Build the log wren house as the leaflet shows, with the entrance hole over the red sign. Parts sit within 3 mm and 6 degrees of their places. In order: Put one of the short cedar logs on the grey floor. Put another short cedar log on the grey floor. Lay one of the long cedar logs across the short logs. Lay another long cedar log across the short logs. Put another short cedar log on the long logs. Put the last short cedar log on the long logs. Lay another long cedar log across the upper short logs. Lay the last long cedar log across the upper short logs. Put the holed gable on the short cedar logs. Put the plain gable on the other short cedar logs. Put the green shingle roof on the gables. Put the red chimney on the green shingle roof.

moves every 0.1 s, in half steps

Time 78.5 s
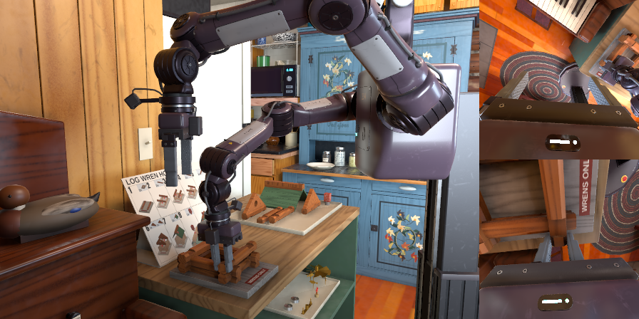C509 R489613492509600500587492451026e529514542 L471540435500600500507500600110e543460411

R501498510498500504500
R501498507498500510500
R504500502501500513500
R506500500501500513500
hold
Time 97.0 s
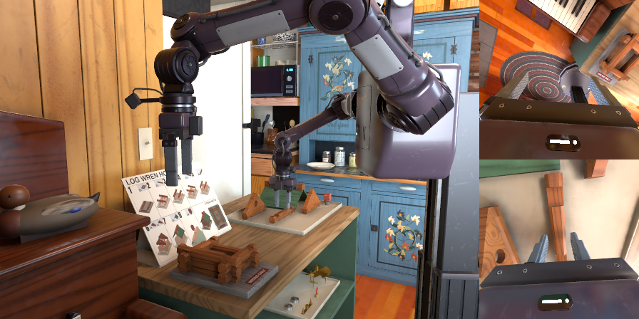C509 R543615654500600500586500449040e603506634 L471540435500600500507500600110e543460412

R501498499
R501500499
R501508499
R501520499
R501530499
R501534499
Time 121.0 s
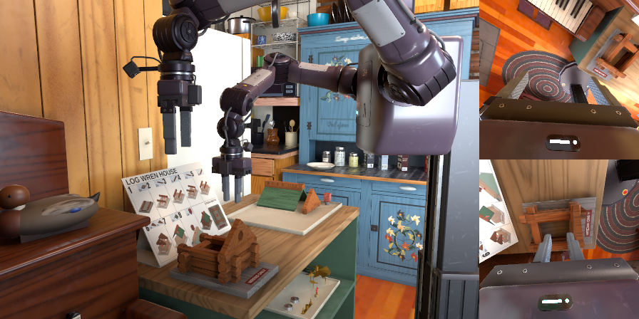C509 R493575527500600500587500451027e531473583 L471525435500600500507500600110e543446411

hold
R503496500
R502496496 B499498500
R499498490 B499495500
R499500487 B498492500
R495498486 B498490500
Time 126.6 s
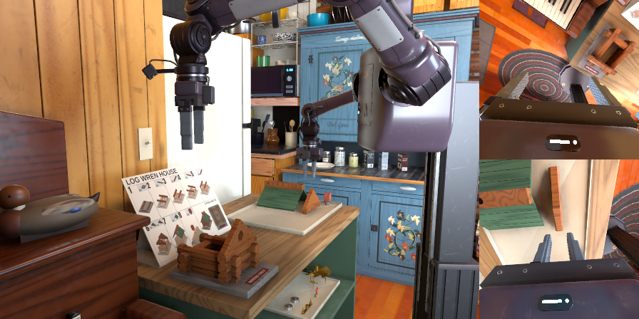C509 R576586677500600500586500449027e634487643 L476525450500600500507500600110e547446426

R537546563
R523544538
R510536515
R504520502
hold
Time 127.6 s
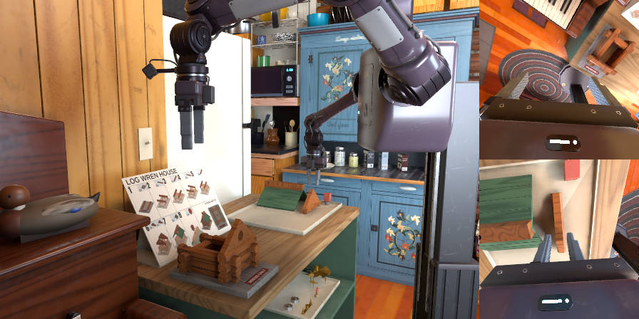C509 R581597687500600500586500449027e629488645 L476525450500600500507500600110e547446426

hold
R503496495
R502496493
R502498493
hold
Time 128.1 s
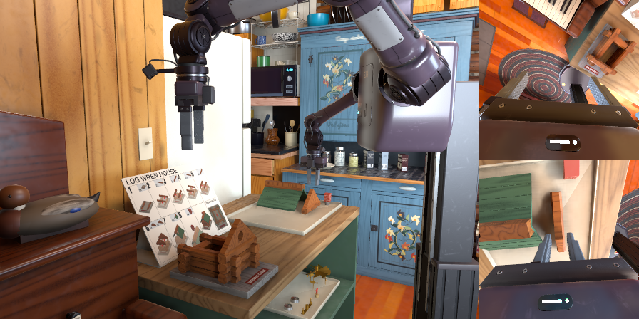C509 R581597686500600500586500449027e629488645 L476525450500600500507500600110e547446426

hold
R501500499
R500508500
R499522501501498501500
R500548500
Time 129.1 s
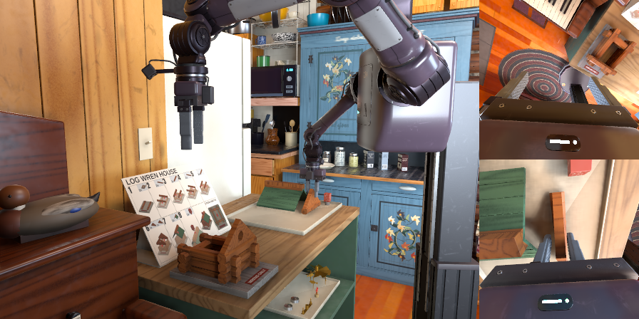C509 R581611687500600500586500449027e621490647 L476525450500600500507500600110e548446426

hold
R501498499500500500472
hold
hold
R503498497
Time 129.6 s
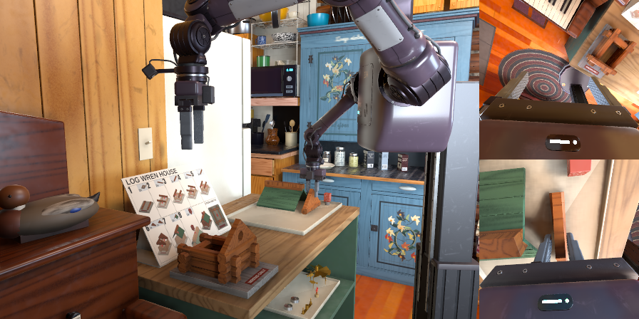C509 R581611687500600500586500449019e620490647 L476525450500600500507500600110e547446426

hold
hold
R502494496
R500480497
R498464494
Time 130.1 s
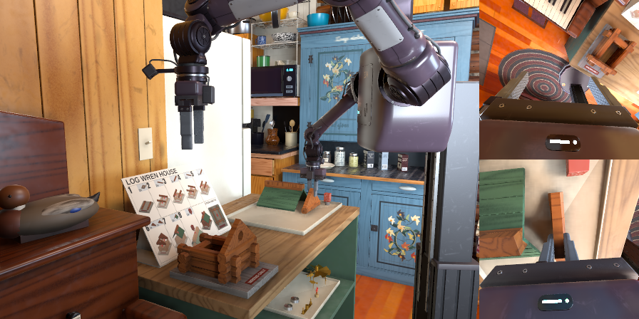C509 R581609687500600500586500449015e622490647 L476525450500600500507500600110e548446426

R488448481e530498495
R477436462e537500491
R460440439
R450454422
R442468413
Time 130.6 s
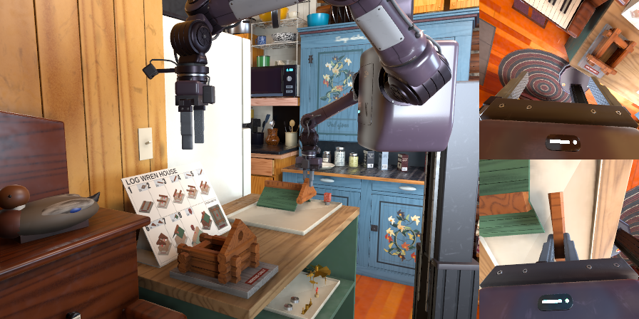C509 R572595675500600501586501449015e630489645 L476525450500600500507500600110e547446426

R439476410
R439482410
R440486411
R442488410500498500500
R440486408
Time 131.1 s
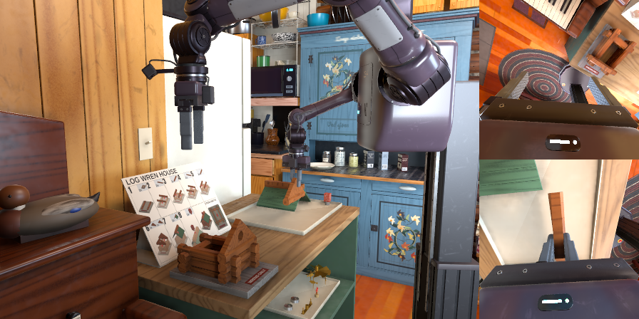C509 R555591651500600501587500450015e622489647 L476525450500600500507500600110e547446426

R440486408
R440486408
R439488410
R440488411
R440486411499498501500
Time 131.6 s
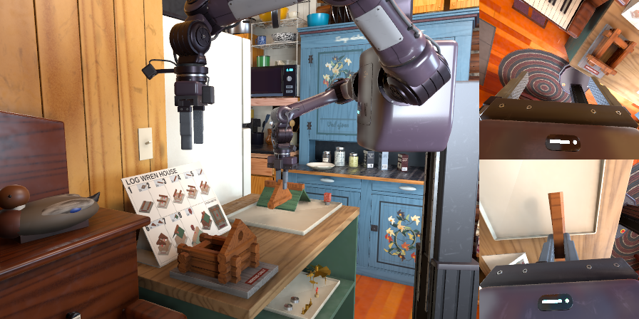C509 R538588626500600501587500450015e602491649 L476525450500600500507500600110e548446426

R442486410e404500488
R442486410e398494481
R439486410
R442488410
R442486410
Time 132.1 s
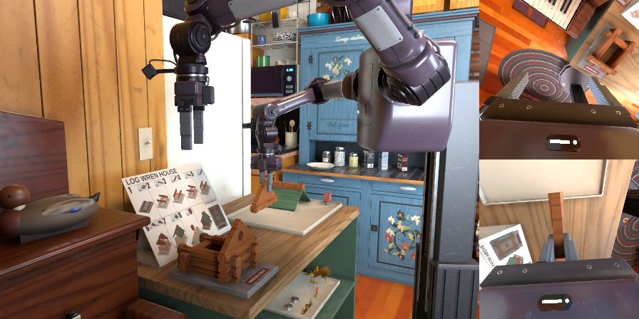C509 R521585602500600500587500451015e577491643 L476525450500600500507500600110e548446426

R442486410
R442488410e404492440
R442488410e408482432 Le494500508
R439486410e414476424 Le492502509
R440486411e420466416
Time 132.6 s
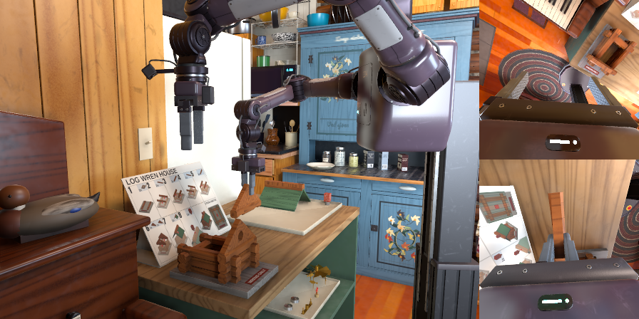C509 R504582577500600500587500451015e552488627 L476525450500600500507500600110e548445426

R442486413e429468411
R442486413e438484408
R442486413e445498405
R440488411499498501500 L504498502
R442492413
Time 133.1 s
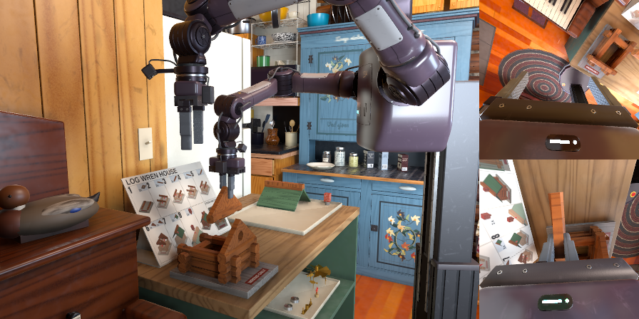C509 R487579553500600500587500451015e536484602 L476525449500600500507500600110e548445426

R442498413
R441506416
R451522426
R461536441
R477538465
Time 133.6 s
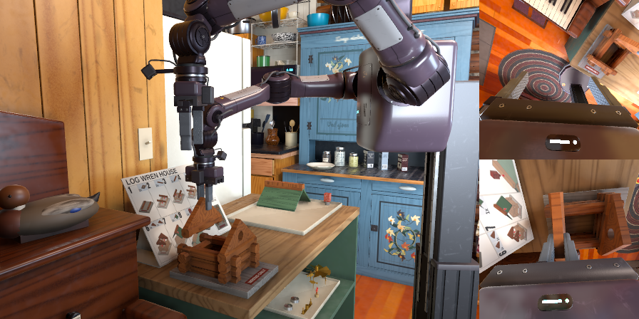C509 R471584531500600500587500452015e531491571 L476525449500600500507500600110e548445426

R491532487
R500518503
hold
hold
hold
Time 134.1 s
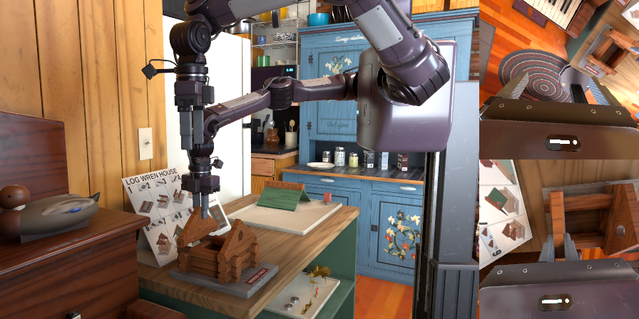C509 R470588529499600500587500452015e531494565 L476525450500600500507500600110e548445426

hold
hold
R507498505
R509498508
R509498508
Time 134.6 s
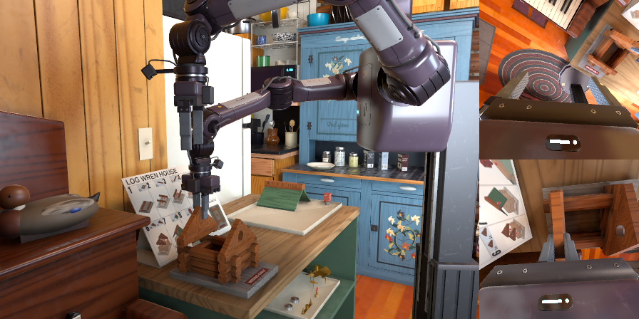C509 R470589529499600500588500452015e531494566 L476525449500600500507500600110e548445426

hold
hold
R505498503
hold
R508504509500500506500
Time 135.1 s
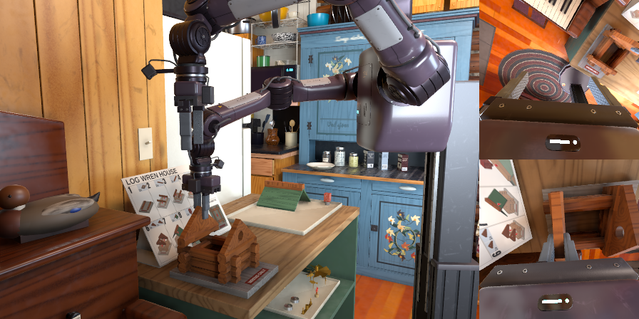C509 R470589530499600500587500452015e531494567 L476525449500600500507500600110e548445426

R513508512498500515500
R514508509496500520500
R511504506496500517500
R509502498497500508500
R506500489
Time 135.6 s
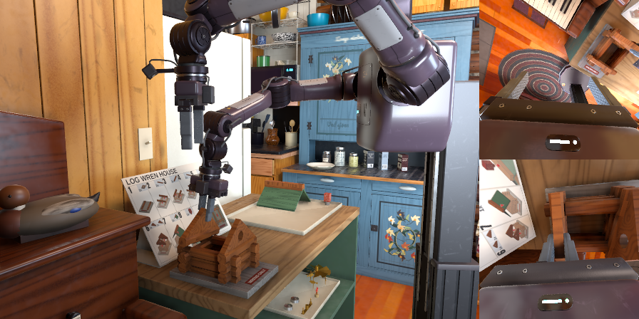C509 R472591531487599498587511451015e531494581 L476525450500600500507500600110e548445426

R505502490
R501506499500500494500
R500506506
R499502508499500496500
R501500510503500497500
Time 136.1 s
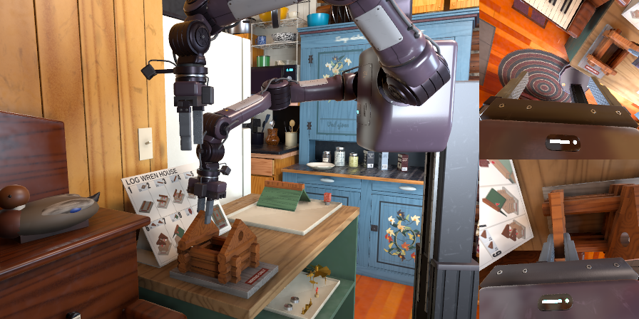C509 R471592530490599498587508451015e531495577 L476525449500600500507500600110e548445426

R502500506
R506500498503500500500
R505500493501500499500
R503500495502500496500
R501500499501500492500
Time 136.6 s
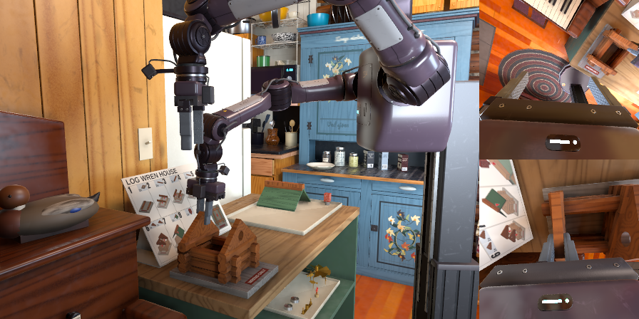C509 R471593529492600501587507452015e531496573 L476525449500600500507500600110e548445426

R498504504499500490500
R498502507498500489500
R500500506499500493500
hold
hold
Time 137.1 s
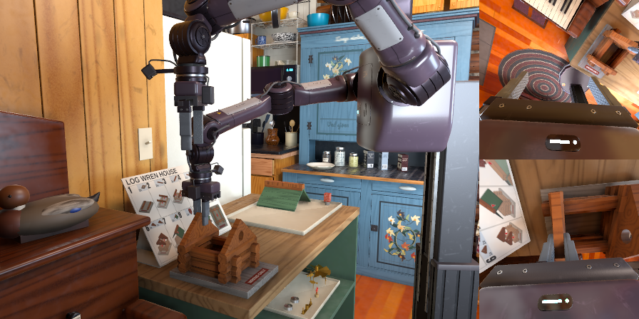C509 R470593529500600500588500452015e532498564 L476525449500600500507500600110e548445426

R505500506500502500513
hold
hold
hold
hold
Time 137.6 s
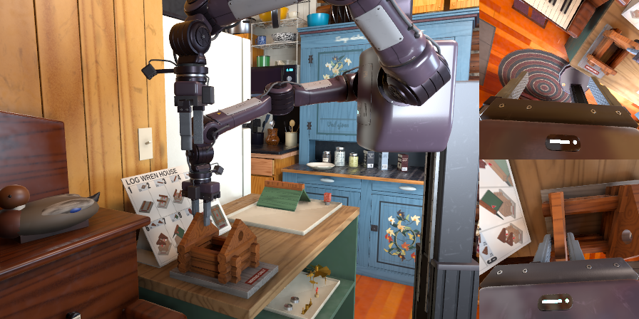C509 R470594530501600500587499451028e532498563 L476525449500600500507500600110e548445426

hold
R507496502
R507482502
R507466505
R514450522500496500500
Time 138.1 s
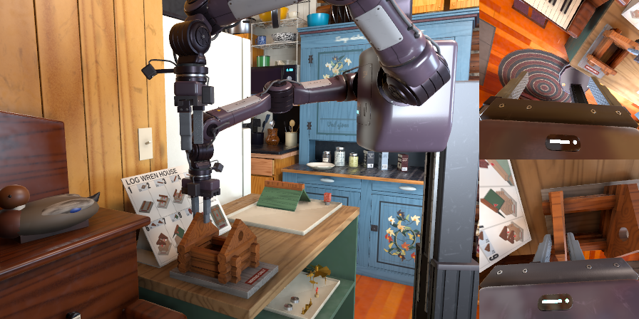C509 R470590530500600500587500451028e532496565 L476525449500600500507500600110e548445426

R524438543500490500514e493448570
R534444569500484500500
R543460590500478500500
R548476602500476500500
R549488604499476499500
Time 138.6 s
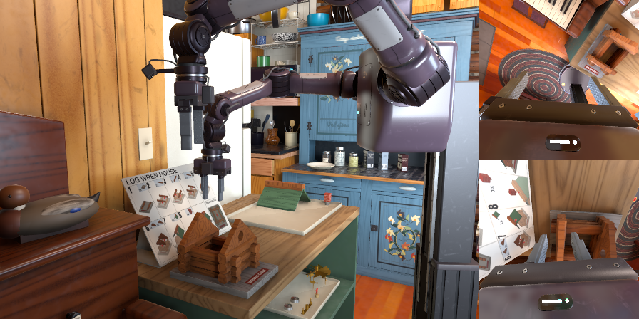C509 R478578549499600500594501466042e533484593 L476525450500600500507500600110e548445426

R549496601499476499500
R548500602501474499500e539484583
R548502602501474499500e542484575
R548502602500476500500e547488571
R548502602500476500500
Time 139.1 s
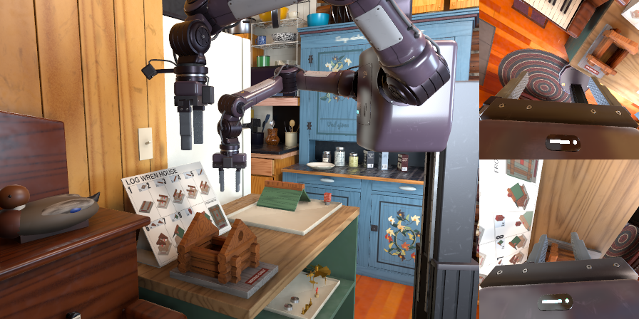C509 R491578577500600500599500489042e546480618 L476525449500600500507500600110e548445426

R548500602500476500500
R548502602501476499500
R546502601501476499500
R546502598500474500500
R546500601500474500500e560498541
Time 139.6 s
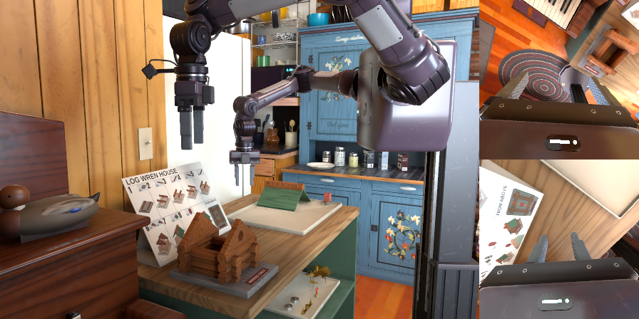C509 R503579605500600500599500513042e564479636 L476525450500600500507500600110e548445426

R548502602500476500500e560498535
R546502601500476500500e560512532
R548502599501476499500e561522529
R546500601503476500500
R546500601500474500500
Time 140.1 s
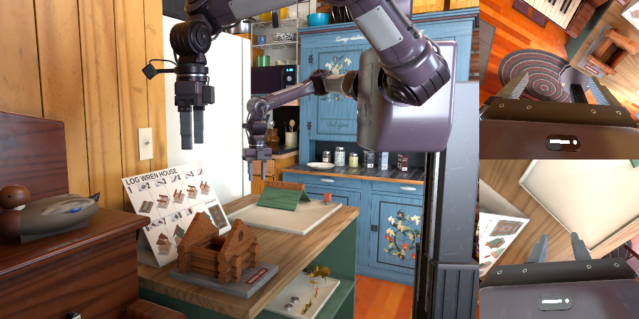C509 R516580633500600500594500535042e584483645 L476525450500600500507500600110e548446426

R548500599500474500500
R548502599501474499500
R546500598503474500500
R546500598501476501500
R546500598500476500500
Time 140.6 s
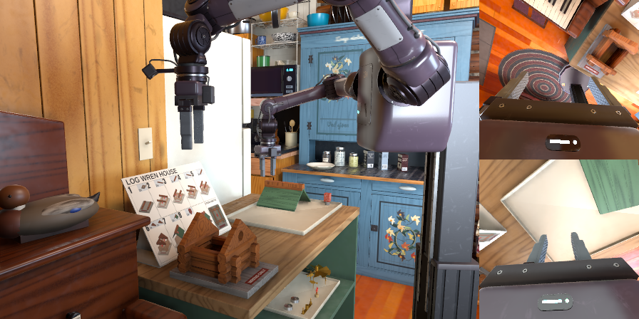C509 R528581661500600500582500557042e597487648 L476525450500600500507500600110e548446426

R548500599500474500500
R546500598501474501500
R546502598503476500500
R546504598501476499500
R546510598501474499500
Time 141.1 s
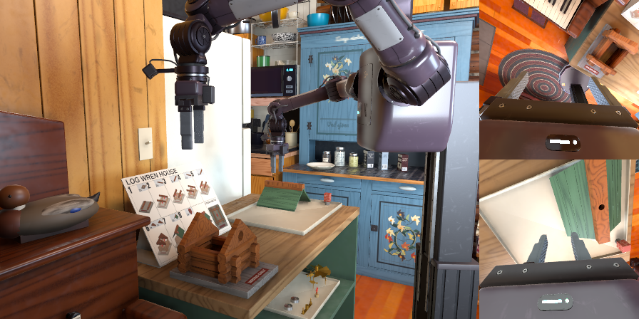C509 R541582689500600500567500574042e598488649 L476525450500600500507500600110e548446426

R544518595501474501500
R539530586501478501500e431530486
R534542572501482499500e418550477
R526546544501488499500e431556476
R510536520501494501500
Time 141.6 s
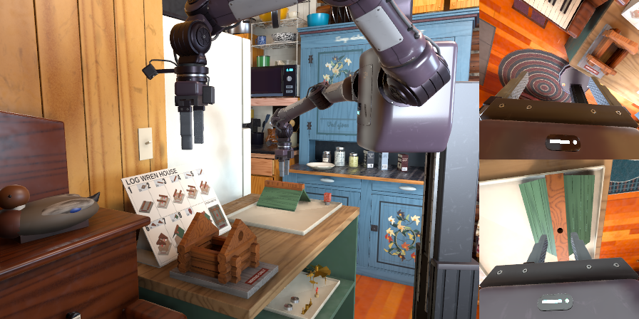C509 R550591710500600500551500586042e582496645 L476525450500600500507500600110e548446426

R507524502
hold
R504496496
hold
hold
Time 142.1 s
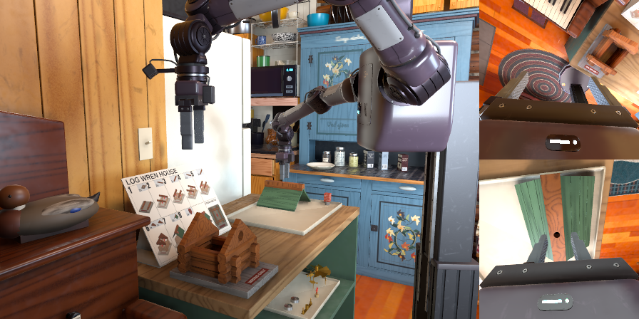C509 R550594711500600500551500586042e580500644 L476525450500600500507500600110e548446426

R502502493501498499500
R501506492
R501508492
R502510490501500501500
R502524493
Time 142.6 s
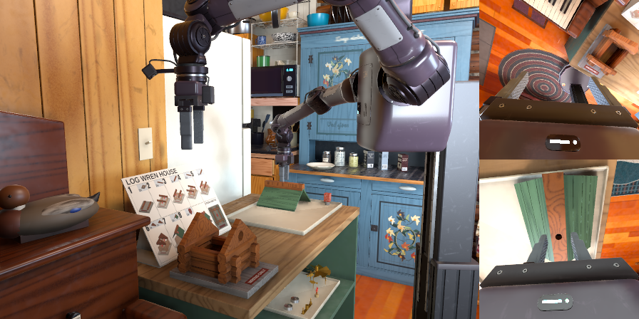C509 R550597710500600500550500586042e581500644 L476525450500600500507500600110e548446426

R503536497
R502534496
R502520496
R504508496
hold
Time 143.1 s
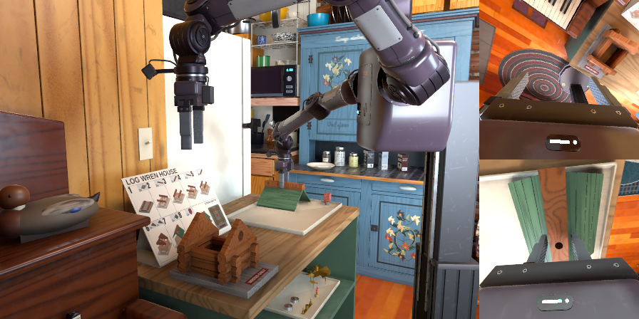C509 R550605710500600501550499586042e579505642 L476525450500600500507500600110e548446426

hold
R502496496500500500460
R502498496500500500460
R503498495500500500460
hold
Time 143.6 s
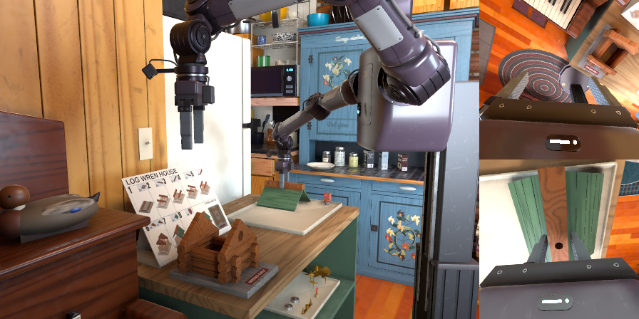C509 R550605710500600500550500586035e579506642 L476525450500600500507500600110e548446426

R503496495500500500465
hold
hold
R503482495
R502466493
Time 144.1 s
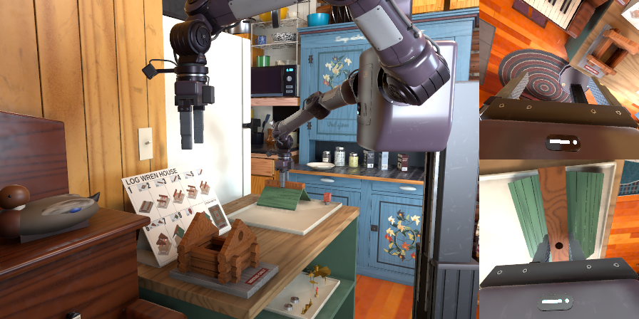C509 R550603710500600500550500586029e579505642 L476525450500600500507500600110e548446426

R497446481
R492432461
R486432435
R478440415
R471450403
